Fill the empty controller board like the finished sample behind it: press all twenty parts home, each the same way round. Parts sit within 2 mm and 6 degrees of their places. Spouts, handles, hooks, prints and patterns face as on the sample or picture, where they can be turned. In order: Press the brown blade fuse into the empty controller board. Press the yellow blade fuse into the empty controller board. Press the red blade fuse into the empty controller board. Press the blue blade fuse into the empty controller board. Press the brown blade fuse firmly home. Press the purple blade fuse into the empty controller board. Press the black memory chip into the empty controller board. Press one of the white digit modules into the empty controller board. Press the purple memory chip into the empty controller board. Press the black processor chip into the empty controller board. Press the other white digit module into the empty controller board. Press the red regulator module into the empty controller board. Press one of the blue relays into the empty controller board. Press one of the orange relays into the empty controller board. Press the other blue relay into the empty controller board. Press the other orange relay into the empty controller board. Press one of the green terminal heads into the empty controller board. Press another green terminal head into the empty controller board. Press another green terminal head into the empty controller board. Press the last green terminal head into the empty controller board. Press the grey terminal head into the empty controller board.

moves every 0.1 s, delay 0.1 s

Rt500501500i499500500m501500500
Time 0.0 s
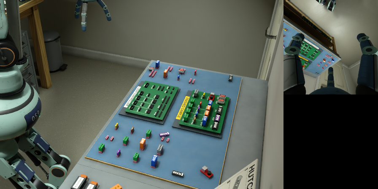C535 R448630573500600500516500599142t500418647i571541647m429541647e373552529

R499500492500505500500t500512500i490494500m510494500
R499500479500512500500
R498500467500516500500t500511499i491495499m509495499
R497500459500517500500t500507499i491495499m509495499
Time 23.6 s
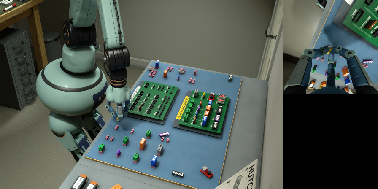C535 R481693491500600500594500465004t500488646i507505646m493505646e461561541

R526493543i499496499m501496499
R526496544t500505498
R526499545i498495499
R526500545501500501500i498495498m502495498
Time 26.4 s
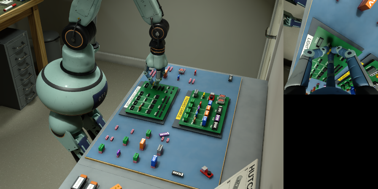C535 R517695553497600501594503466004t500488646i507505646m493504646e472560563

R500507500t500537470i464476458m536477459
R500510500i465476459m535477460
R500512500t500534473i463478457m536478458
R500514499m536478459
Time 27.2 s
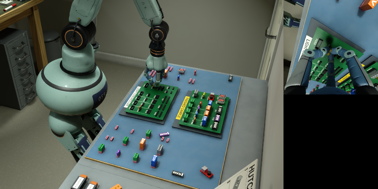C535 R517697553497600501594503466000t500490645i505504644m496504644e474561563

R500504499t500519489i478487483m521487483
R500498499t500499500i499500500m501500500
R500497499t500498500i501501500m499501500
Rt500496499i503501499m497501499
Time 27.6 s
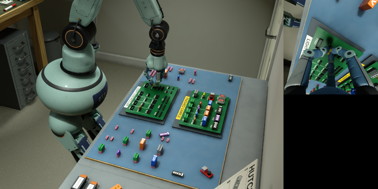C535 R517696553497600501594504466003t500488646i506505645m494505645e473561563

Rt500494500i507503500m493503500
R500499500t500492500i508503500m492504501
Rt500495501i508503501m491504502
R500499500t500499501i505502502
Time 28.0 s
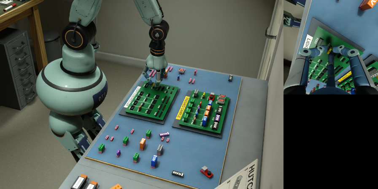C535 R517696553497600501594504466017t500480646i513508645m488508645e472560563

R500494500
R500490500i502501501
R500493500
hold
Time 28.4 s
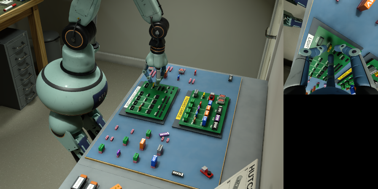C535 R517693553497600501594503466023t500480646i517510647m483510646e470559563

hold
R500498500500500499500t500505500i496498500m503498500
R498497500499500498500
R497498501499500498500t500505500i495498500
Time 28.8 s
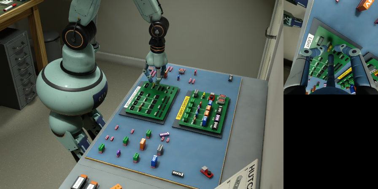C535 R517692553498600501594502466020t500483647i516509647m484509646e469559564

R497500501500500498500t500505500i495497500m503498500
Rt500505500i495497500m503498500
R499501500t500505500i495497500m503498500
R500504500t500505500i495497500m504498500
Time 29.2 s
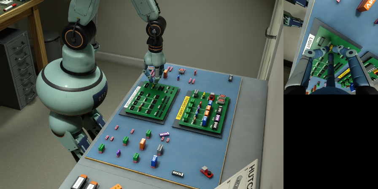C535 R516692553500600500594500466009t500489647i510506647m488507646e467558564

R500507500t500505500i495497499m504498500
R500509500t500505500i495497500m504498500
R498512499m504498500
R497512499t500508496i493497496m507495496
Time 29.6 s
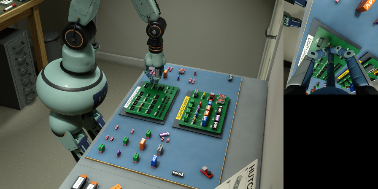C535 R517693554501600501594500466000t500493648i506503646m491505647e468558564

R497513499t500523485i476487481m525485480
R498513499t500534473i464479463m537478462
Rt500536469i461477457m538476455
Ri462477458
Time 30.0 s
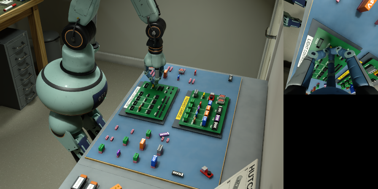C535 R517694553501600501594500466000t500496645i505503643m495505645e469559564

Rt500534471
R499509499i462477459m537476457
R499502499
R501494501i462477460m536476458
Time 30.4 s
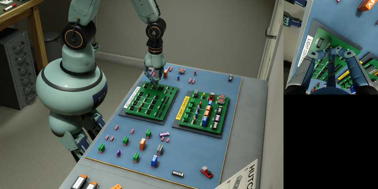C535 R516694553500600501594500466000t500496645i505503643m496506645e469559564

R513489509t500524481i471483473m528481471
R526489518t500503495i492495493m508493492
R536494525t500487501i509505502m490503501
R540498527t500487501i511507503m489505502
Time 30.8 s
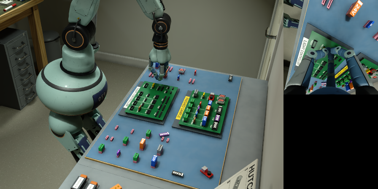C535 R524690558500600500594500466000t500493645i506502643m494504644e469559565

R541500528
R541500528
R541500528
R541500528500501499500m499501500
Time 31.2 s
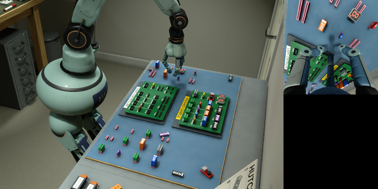C535 R542690571499600500594501466020t500481647i515509647m485509647e480564568

R542501529
R541501528
R539503527
R536507525
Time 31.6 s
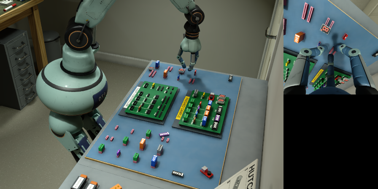C535 R560690583500600500594500465021t500481647i516509647m484509646e492571574

R524512517
R511515508
R503510502
R500504500
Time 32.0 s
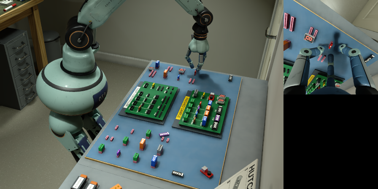C535 R569695589500600500594500465021t500481647i516509647m484509646e500579577

hold
hold
R501502501
R502504503
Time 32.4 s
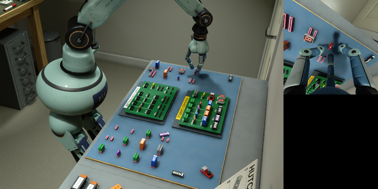C535 R569696589500600500594500465021t500481647i516509647m484509646e501579577

R501506502
R501507501
R500507500
R500507500t500505500i496497500m504498500
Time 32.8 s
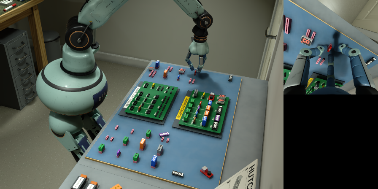C535 R569698590500600500594500465021t500481647i516509647m484509646e502580578

R500506500
R500504500t500505500i495497500m504498500
Rt500505500i495497500m504497500
Rt500505500i495498500m504497500
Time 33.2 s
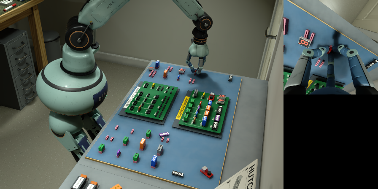C535 R569701590500600500594500465012t500486647i512507647m488507647e503581578

Rt500503500i495497500m504497500
Rt500502499i496498498m503498499
Rt500505497i494496496m505497496
hold
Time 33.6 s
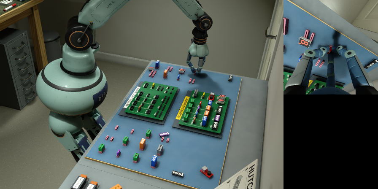C535 R569700590500600500594500465007t500488647i508506647m490506647e503581578

R500499500t500508497i496495498m504496498
R500494500t500507497i498495498
R498488498500500501500
R490482491
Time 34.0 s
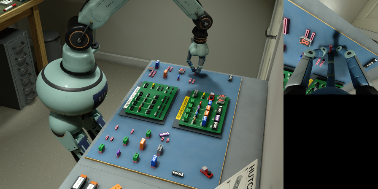C535 R569699590500600500594500465004t500488647i507505646m492506646e503581578

R480478481
R470481472i498494498m502496498
R464487467
R462493465500500501500
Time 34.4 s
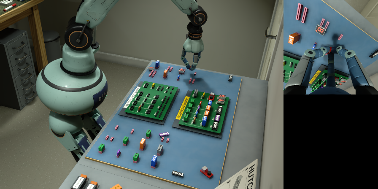C535 R559691581500600500594500465004t500488647i507505646m492506646e494573574

R461496463
R461499464500500501500m501496499
R460499464
R461500464
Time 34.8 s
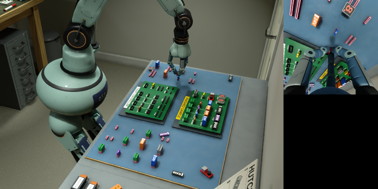C535 R542689565499600501594501465004t500488647i507505646m492506646e482565568

R462500464500499501500
R462501464
R462501464500500502500
R462502465
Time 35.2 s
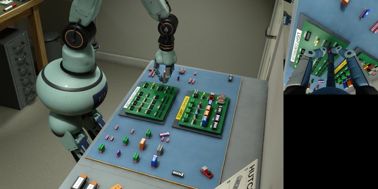C535 R525689549499600502594502466004t500488647i507505646m492506646e472560563

R465504468
R475508476
R486510487
R495508495
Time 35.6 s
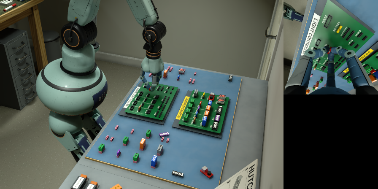C535 R512692537498600502594502466004t500488647i507505646m492506646e467559560

hold
hold
hold
R499500499500502500500
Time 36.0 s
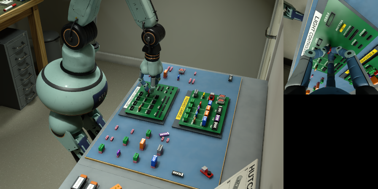C535 R511693536498600501594503466004t500488647i507505646m492506646e468559559

R498501498500503500500
R498502498
R499503499500501500500
R500504500
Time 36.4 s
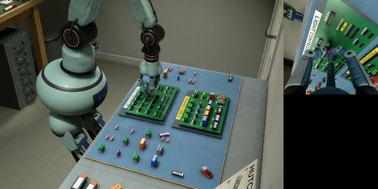C535 R511694536498600501593503463004t500488647i507505646m492506646e468559558

R500504500
hold
hold
R500503500t500512494i494492496m505492496
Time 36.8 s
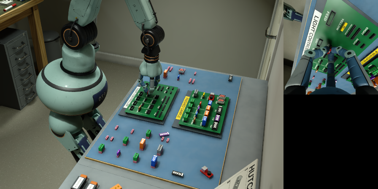C535 R511695536498600501593503463004t500488647i507505646m492505646e469560558

R500505500t500523486i480484484m519484484
R500507500t500534475i468477467m532477468
R500510500t500538468i464475457m536476459
R500512500i465475458m534476460
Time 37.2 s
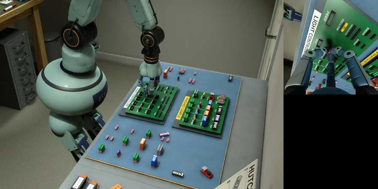C535 R511696536498600501593503463000t500490646i505504645m495504644e470560558

R500513500t500536472i463477457m536478459
R500512500
hold
R500511499500500501500
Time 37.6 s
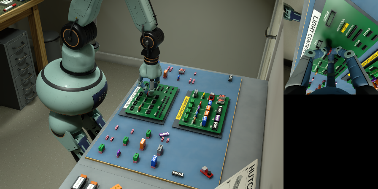C535 R511697536498600501593502463000t500490646i505504644m495504644e471560557

hold
hold
R500504499t500528480i470481471m529482472
R500498500t500510495i488493493m512493493
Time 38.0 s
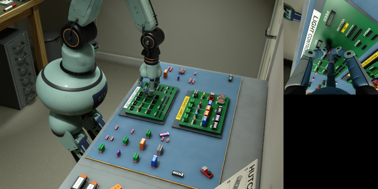C535 R511697536497600501593503463000t500490646i505504644m495505644e471561557

R501497500t500499500i501500500m499500500
Rt500497500i502501500m498501500
R500498500t500496499i503502499m496502499
Rt500492499i508504500m492503500
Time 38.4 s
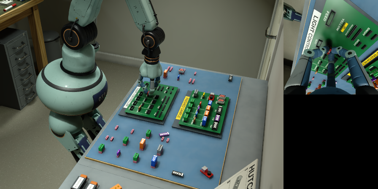C535 R511696536497600501593503463006t500486647i507506645m493506645e470560557

Rt500492500i509504501m492503501
Rt500496501m493503502
Rm495502501
Rm497501501
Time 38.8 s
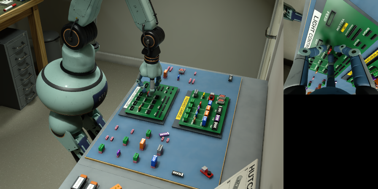C535 R511696536497600501593503463022t500479646i515510646m485509646e470560558

R500495500
R500490500
R500492500i501500500
hold
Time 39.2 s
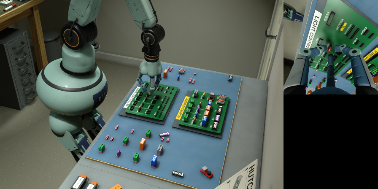C535 R511693536497600501593503463023t500480647i516510646m483510646e468559558

hold
hold
R505494506t500503499i498498499m503498499
R511488513t500506498i493496497m507496497
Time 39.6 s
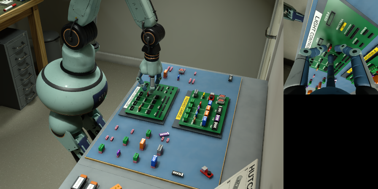C535 R511693536497600501593503463024t500480647i517510646m483510646e468559559

R520490523500499499500t500502499i498499499m503498499
R527495531t500498501i501501501m498501501
R530498535
R531500536500499499500t500498501
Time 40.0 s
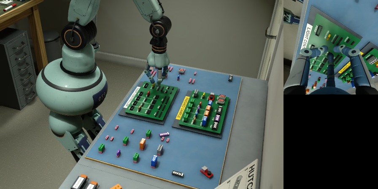C535 R520689547498600501593502464019t500482646i515509645m486508646e468558562

R531500536
R532500537
R532500537
R531502536500499499500
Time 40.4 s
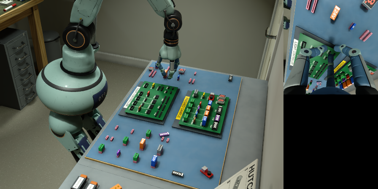C535 R534689563498600500593502464022t500481647i516509646m484509646e475561566

R529506534
R526510530
R517514520500500499500
R507516508
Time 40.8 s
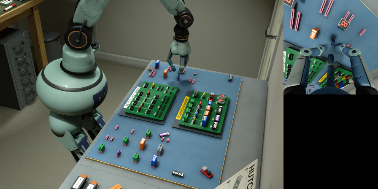C535 R546692577499600500594501465022t500481647i516509646m484509646e485566571

R502511502
hold
hold
hold
R500504500
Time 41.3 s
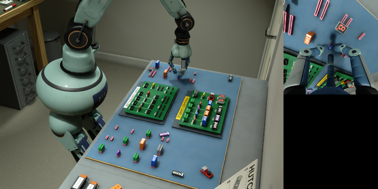C535 R547696578499600500594500465022t500481647i516509646m484509646e488569572

R501508499
R501510499
R500509500t500505500i497498500m504498500
R499507500
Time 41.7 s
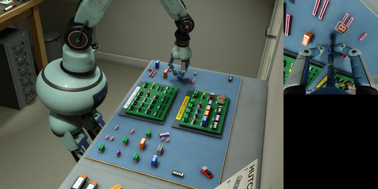C535 R547698578499600500594500465022t500481647i516509646m484509646e490570572

R500504500500500499500t500505500i496498500m504498500
Rt500505500i496498500m504497500
Rt500505500i496498500m504497500
Rt500505500i496498500m504497500
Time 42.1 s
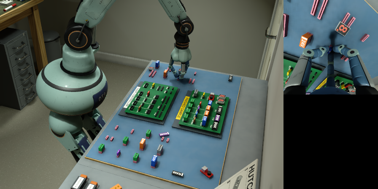C535 R547700578500600500594500465012t500487647i512507646m488507647e491571572

Rt500502499i499499499m502499499
Rt500505497i496497497m505497496
Ri495496497m506496496
Rt500506497
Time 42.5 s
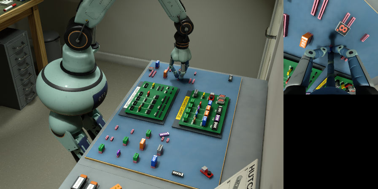C535 R547700578500600500594500465008t500488647i510507646m490507647e491571572

R500495500i498496499m502496499
R499488499
R493481490500500501500
R486478480
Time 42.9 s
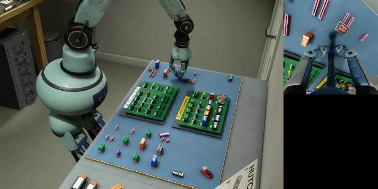C535 R547698578500600500594500465005t500489647i508506645m493506645e490569572

R478481469m500495499
R473487463
R471492460501499501500
R472496460
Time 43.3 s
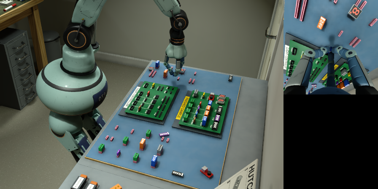C535 R538690565500600500594500465005t500488647i508506645m492505646e479563567

R472498459i500496499m500496499
R471499459
R471500459499500501500
R471500460
